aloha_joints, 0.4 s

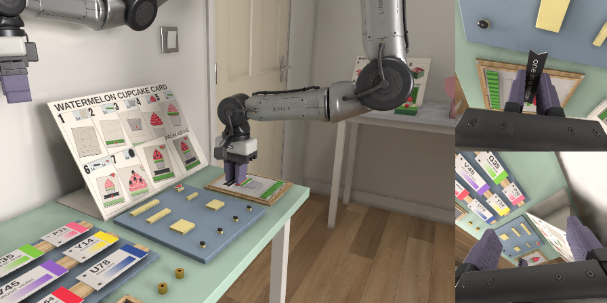R joints 55 -2 -35 45 27 -94 26, 659 -70 307, 0 0 -100, 0 -100 0, 94. L joints 0 19 -59 99 9 -82 82, 222 63 66, 1 0 -100, 38 -93 0, 19. Torso joints 700. Base. Camera 706 719 417, -54 -77 -33, -82 57 0
[-0.006, 0.338, -1.032, 1.725, 0.162, -1.428, 1.423, 0.20, 0.956, -0.040, -0.616, 0.790, 0.472, -1.649, 0.455, 1.00, 0.700, 0.000, 0.000, 0.000]

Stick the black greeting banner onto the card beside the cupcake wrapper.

[-0.156, 0.379, -1.090, 1.764, 0.030, -1.352, 1.523, 0.00, 0.956, -0.041, -0.616, 0.789, 0.471, -1.647, 0.455, 1.00, 0.700, 0.000, 0.000, 0.000]
